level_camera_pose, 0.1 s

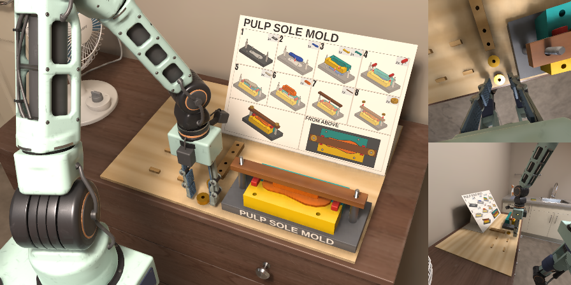R -93 855 789, 0 100 0, 89 0 -46, 46. Base. Camera 896, -5 67 74, 100 8 0
R477714447500600500589500454046 B500500500

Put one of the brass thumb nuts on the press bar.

R477715447500600500589500454046
